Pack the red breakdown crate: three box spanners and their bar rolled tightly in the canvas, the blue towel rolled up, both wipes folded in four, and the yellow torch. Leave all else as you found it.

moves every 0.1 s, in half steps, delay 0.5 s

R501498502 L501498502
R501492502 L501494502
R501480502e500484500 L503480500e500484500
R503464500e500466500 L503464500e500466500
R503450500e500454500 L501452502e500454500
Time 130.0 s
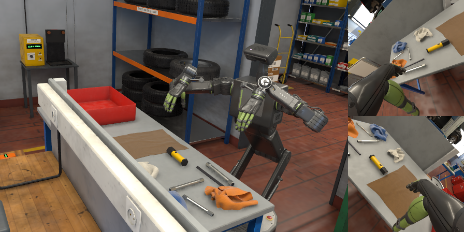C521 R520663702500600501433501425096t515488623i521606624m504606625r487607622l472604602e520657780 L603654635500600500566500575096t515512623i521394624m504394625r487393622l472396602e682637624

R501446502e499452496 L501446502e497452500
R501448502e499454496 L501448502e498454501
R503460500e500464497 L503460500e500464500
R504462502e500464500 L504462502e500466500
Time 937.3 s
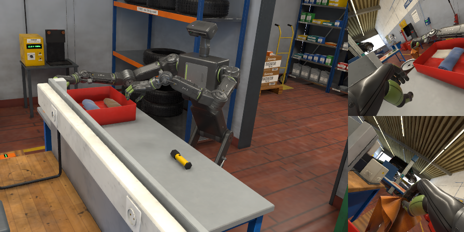C521 R345657716454567442458426447000t515545622i521560626m504559625r488555622l472555609e440650796 L460649690462591517592537509032t515476624i521430625m504430625r487429621l473427609e573640681

Re494482505
Re494484502
R506494501e496484501
Re497484500
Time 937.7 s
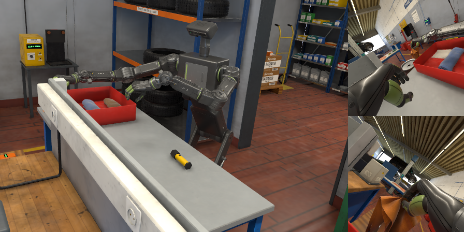C521 R345657716454567442458426448000t515545622i521560626m504559625r488555622l472555609e438646800 L460649690462591517592537509032t515476624i521430625m504430625r487429621l473427609e573640680

hold
Re497486497
hold
Re497486497
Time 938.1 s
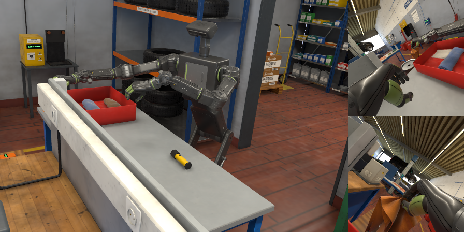C521 R345657716454567442458426447000t515545622i521560626m504559625r488555622l472555609e436642803 L460649690462591517592537509032t515476624i521430625m504430625r487429621l473427609e573640680

hold
Re497484493
hold
hold
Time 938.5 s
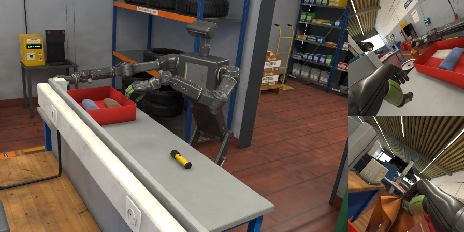C521 R345657716454567442458426447000t515545622i521560626m504559625r488555622l472555609e435639804 L460649690462591517592537509032t515476624i521430625m504430625r487429621l473427609e573640680

hold
hold
hold
hold
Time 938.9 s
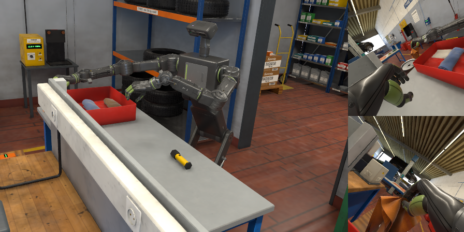C521 R345657716454567442458426447000t515545622i521560626m504559625r488555622l472555609e434636805 L460649690462591517592537509032t515476624i521430625m504430625r487429621l473427609e573640680

hold
hold
hold
hold
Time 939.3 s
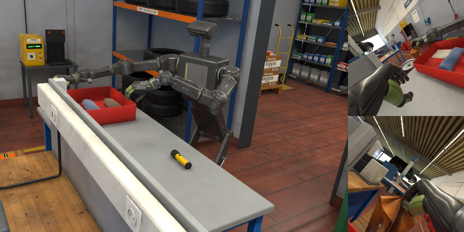C521 R345657716454567442458426448000t515545622i521560626m504559625r488555622l472555609e434635805 L460649690462591517592537509032t515476624i521430625m504430625r487429621l473427609e573640680

R511504494501500502500
R516514485
R518518480502500499500
R518518480
R519516482502500499500
R517516483
R517514483
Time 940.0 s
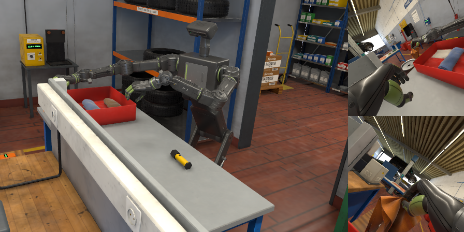C521 R345657716454567442458426447000t515545622i521560626m504559625r488555622l472555609e434636805 L460649690462591517592537509032t515476624i521430625m504430625r487429621l473427609e573640680

R517516486502500499500
R515514493502502499500
R514508499502502499500
R513506507502502499500
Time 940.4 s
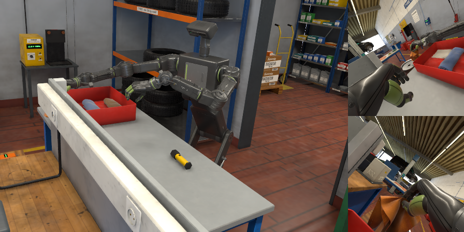C521 R348662711455568443458427446000t515545622i521560626m504559625r488555622l472555609e435638802 L460649690462591517592537509032t515476624i521430625m504430625r487429621l473427609e573640680

R509504514
R507500518502502499500
R505498522503504500500
R505496522
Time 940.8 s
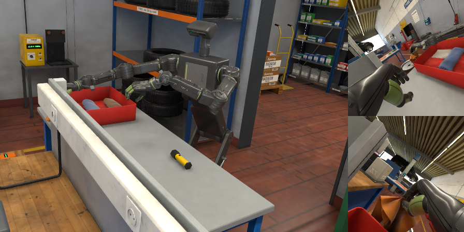C521 R351666708455569444457428446000t515545622i521560626m504559625r488555622l472555609e436641801 L460649690462591517592537509032t515476624i521430625m504430625r487429621l473427609e573640680

R505498522502502499500
R504498520
R502496522502502499500
R501498520502502499500
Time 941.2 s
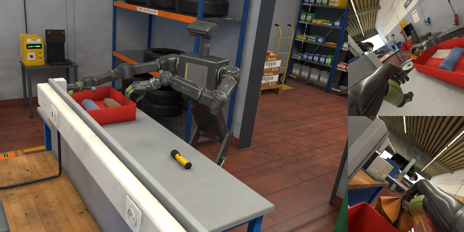C521 R352668710455570445455429446000t515545622i521560626m504559625r488555622l472555609e435641805 L460649690462591517592537509032t515476624i521430625m504430625r487429621l473427609e573640680

R501496520502502499500
R504498520502502499500
R502496522502502499500
R502498522503502497500
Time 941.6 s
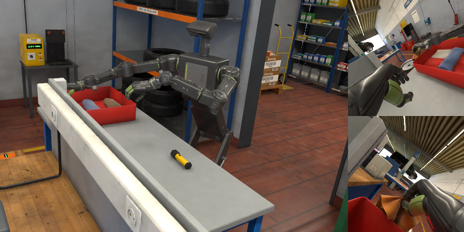C521 R352668715454571447454430446000t515545622i521560626m504559625r488555622l472555609e435640810 L460649690462591517592537509032t515476624i521430625m504430625r487429621l473427609e573640680

R502496519
R501494520502502499500
R502498519
R503496513
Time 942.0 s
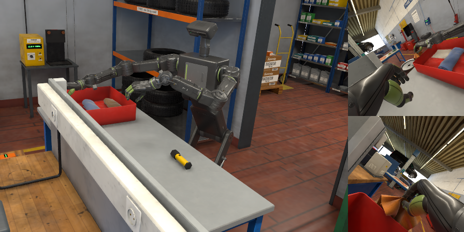C521 R352669719454572448452431446000t515545622i521560626m504559625r488555622l472555609e434638814 L460649690462591517592537509032t515476624i521430625m504430625r487429621l473427609e573640680

hold
hold
hold
hold
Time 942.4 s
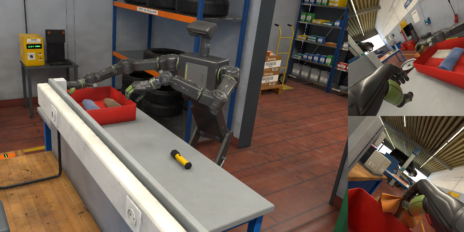C521 R352669724455574450450433445000t515545622i521560626m504559625r488555622l472555609e434636818 L460649690462591517592537509032t515476624i521430625m504430625r487429621l473427609e573640680

hold
R502496499
hold
hold
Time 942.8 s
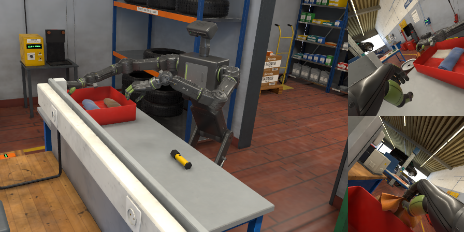C521 R352669725455574451450433445000t515545622i521560626m504559625r488555622l472555609e434636819 L460649690462591517592537509032t515476624i521430625m504430625r487429621l473427609e573640680

hold
hold
R509500508502500499500
R514504514
R517506517502502499500
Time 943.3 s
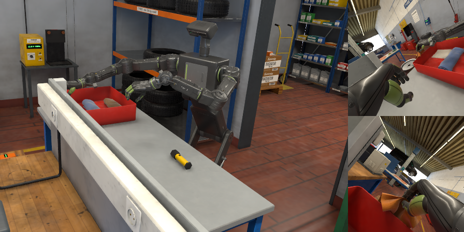C521 R351669725455574451450433445000t515545622i521560626m504559625r488555622l472555609e434636819 L460649690462591517592537509032t515476624i521430625m504430625r487429621l473427609e573640680

R517506517
R515506516502502499500
R515506516503502497500
R517508512
R516506510502500499500
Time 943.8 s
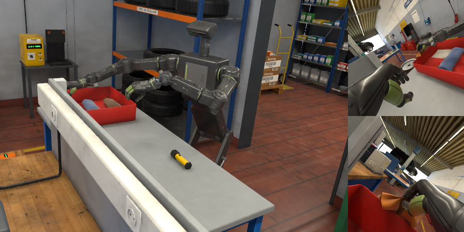C521 R353670727455575451449434445000t515545622i521560626m504559625r488555622l472555609e434635821 L460649690462591517592537509032t515476624i521430625m504430625r487429621l473427609e573640680

R516508510503500497500
R518508509503502497500
R518508509
R518510509502500499500
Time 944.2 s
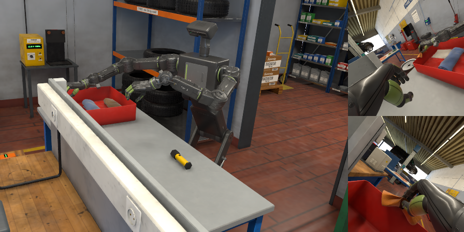C521 R356672730456576453448436444000t515545622i521560626m504559625r488555622l472555609e434635825 L460649690462591517592537509032t515476624i521430625m504430625r487429621l473427609e573640680

R516508507503500497500
R518508506
R518506506502502499500
R516508507
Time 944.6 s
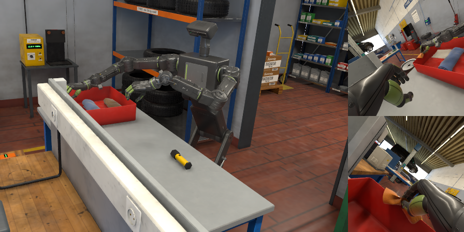C521 R359675732456578455446437444000t515545622i521560626m504559625r488555622l472555609e434635828 L460649690462591517592537509032t515476624i521430625m504430625r487429621l473427609e573640680

R511502504502500499500
hold
R503496500
hold
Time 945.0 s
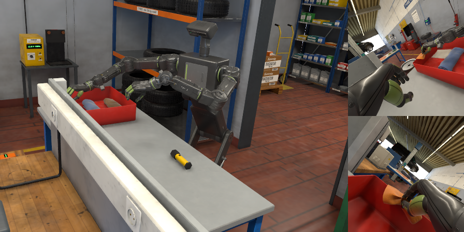C521 R362677734457579456445439443000t515545622i521560626m504559625r488555622l472555609e435635831 L460649690462591517592537509032t515476624i521430625m504430625r487429621l473427609e573640681

hold
hold
hold
hold
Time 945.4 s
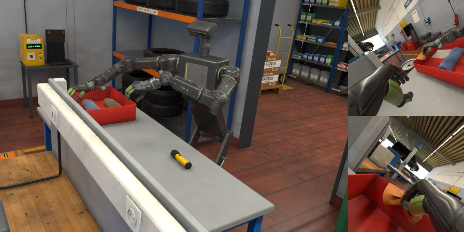C521 R363678734458580457445440443000t515545622i521560626m504559625r488555622l472555609e435635832 L460649690462591517592537509032t515476624i521430625m504430625r487429621l473427609e573640681

hold
hold
hold
hold
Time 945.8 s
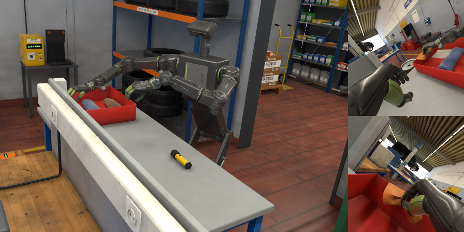C521 R363678734458580457444440443000t515545622i521560626m504559625r488555622l472555609e435635832 L460649690462591517592537509032t515476624i521430625m504430625r487429621l473427609e573640681

R504498502
R510506502502500496500
R515514506505500493500
R516516507506500495500
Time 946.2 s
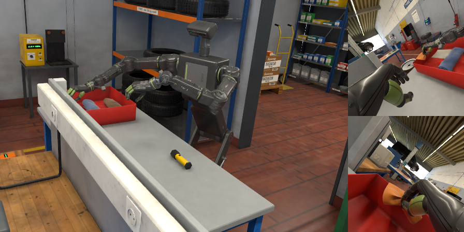C521 R363678734458580457444440443000t515545622i521560626m504559625r488555622l472555609e435635832 L460649690462591517592537509032t515476624i521430625m504430625r487429621l473427609e573640681

R518516509506500495500
R518516509508500494500
R516518507508500494500
R516518507506500495500m500492496
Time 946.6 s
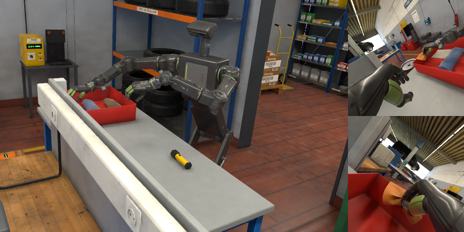C521 R364679735459581458444441442000t515545622i521560626m504559625r488555622l472555609e435635832 L460649690462591517592537509032t515476624i521430625m504430625r487429621l473427609e573640681

R516518507506500495500
R518518509508500494500
R516516507506500492500m501492497
R518516506506500492500
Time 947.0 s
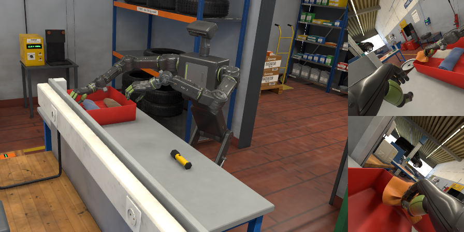C521 R368684737463585462441447439000t515545622i521560626m504559625r488555622l472555609e435633833 L460649690462591517592537509032t515476624i521430625m504430625r487429621l473427609e573640681

R518516506506500495500
hold
hold
hold
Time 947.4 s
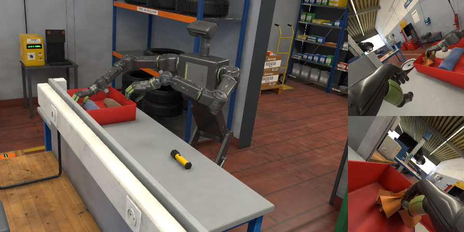C521 R371689738467588467438453437000t515545622i521560626m504559625r488554622l472555609e435632833 L460649690462591517592537509032t515476624i521430625m504430625r487429621l473427609e573640681

R503498500
hold
hold
R508500504502502499500
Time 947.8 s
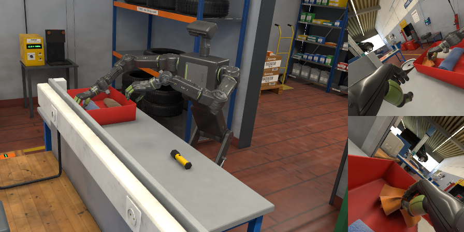C521 R373692739470591470437457435000t515545622i521560626m504559625r488554622l472555609e435631833 L460649690462591517592537509032t515476624i521430625m504430625r487429621l473427609e573640681

R514504504503502497500
R515504506503502497500e499494498
R515504506503502497500e499494498
R513506507505504496500e500494500
R515506506503504495500e499498496
R515504506502502496500e500498500
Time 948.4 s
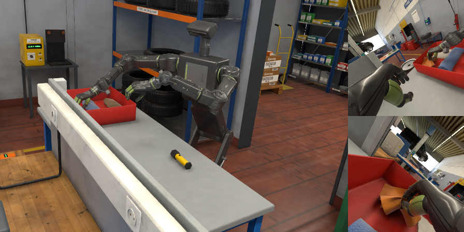C521 R374693740471591471436459435000t515545622i521560626m504559625r488554622l472555609e435631833 L460649690462591517592537509032t515476624i521430625m504430625r487429621l473427609e573640681

R513506507503502497500
R513508507503502497500
R515504506503502497500
R516506507505504496500
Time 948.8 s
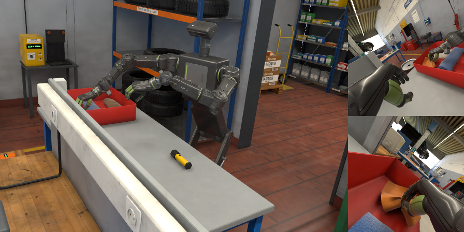C521 R376695741472592473434462435000t515545622i521560626m504559625r488554622l472555609e435630834 L460649690462591517592537509032t515476624i521430625m504430625r487429621l473427609e573640680

R515506506
R515506506503502497500
R512506506503502497500
R508502504
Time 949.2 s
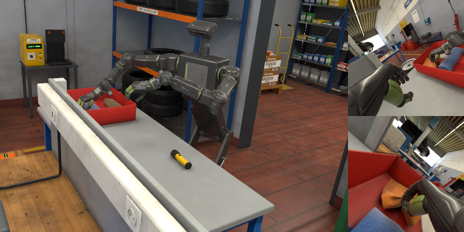C521 R379697742474594476432465436000t515545622i521560626m504559625r488554622l472555609e435630834 L460649690462591517592537509032t515476624i521430625m504430625r487429621l473427609e573640681

hold
hold
R508500504495500507500
R511502507487500513500t503518492i500485495m500493497
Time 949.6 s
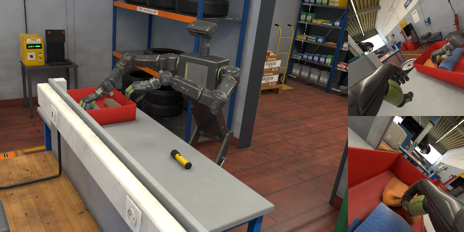C521 R382699744476595479430468437000t515545622i521560626m504559625r488554622l472555609e435630835 L460649690462591517592537509032t515476624i521430625m504430625r487429621l473427609e573639681

R509502505489500512500t502513495i500488496m500494498
R506498501492500506500t502512496i499489497m500495498
R503496497495500504500t501507497i499491497m500496498r500500499l500501500
R502498499t500497500i499497498m500500499r500504500l500505500
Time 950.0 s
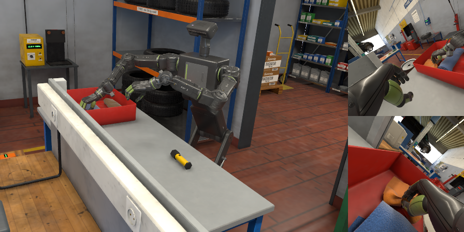C521 R382699744476595479429468437000t515545622i521560626m504559625r488554622l472555609e435630835 L460649690462591517592537509032t515476624i521430625m504430625r487429621l473427609e573639681

R500498497t500490502i500500499m500502500r500506500l500507500
R500496497t500488502i500503500m500504500r500508500l500507500
R500496497502500499500t500488502i500505501l500505500
Rt500492500i500505500m500504500r500505500l500505500
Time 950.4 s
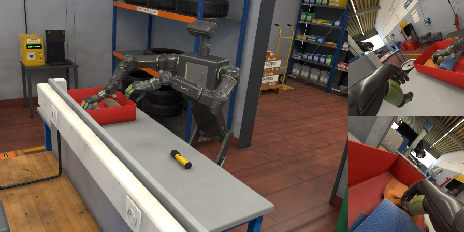C521 R383700745469591473432459439000t515544623i521560626m504559626r488554622l472555609e436633838 L460649691462591517592537509032t515476624i521430625m504430625r487429621l473427609e573639681

R503494500505500496500t500497500i500503500m500503500
R506494501508500494500t500498500i500503500m500503500r500503500l501504500
R507490499510500490500m500502500
R508488501510500487500t500498500i500502500m500502500r500502500l500502500
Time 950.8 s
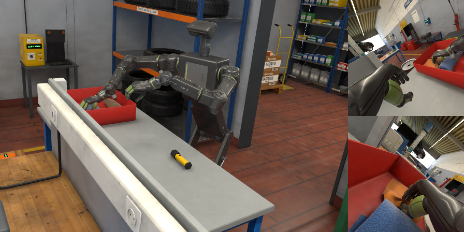C521 R383700744469591472432459439011t515534624i521560625m504561625r488561622l472563609e436633837 L460649690462591517592537509032t515476624i521430625m504430625r487429621l473427609e573639681

R508484504513500487500m500502500
R511480507513500487500t500498500i500502500m500502500r500502500l500502500
R512474506510500490500
R512470506506500492500m500501500r500502500
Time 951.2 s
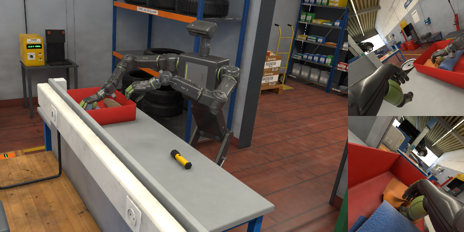C521 R383700744473593476430464438021t515529625i521565625m504565625r488565622l472567609e436632836 L460649690462591517592537509032t515476624i521430625m504430625r487429621l473427609e573639681

R511468507506500495500m500501500l500501500
R511464507t500499500i500501500m500501500l500501500
R509460505
R508456504t500498500i500501500m500501500r500501500l500501500
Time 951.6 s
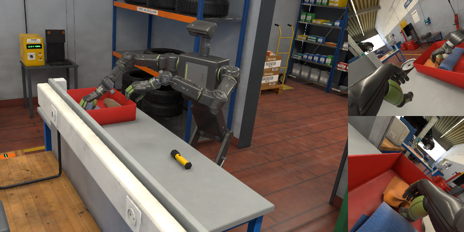C521 R385696745482597484427476435025t515527625i521567625m504567625r488567622l472569609e435628835 L460649690462591517592537509032t515476624i521430625m504430625r487429621l473427609e573639681

R509456505
R509452505498500501500i500501500m500501500r500501500l500501500
R509450505497500503500
R509450505495500504500i500501500m500501500r500501500l500501500
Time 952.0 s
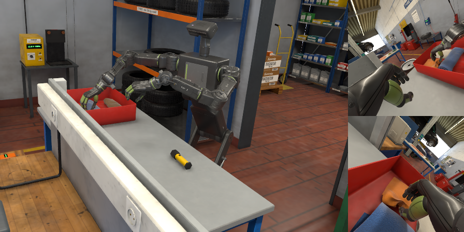C521 R387690746486598488427481435027t515526625i521568625m504568625r488569622l473570609e435625837 L460649690462591517592537509032t515476624i521430625m504430625r487429621l473427609e573639681

R509450505497500505500
R509450505497500505500t501499500i500501500m500501500l500501500
R509450505
R511454504497500503500
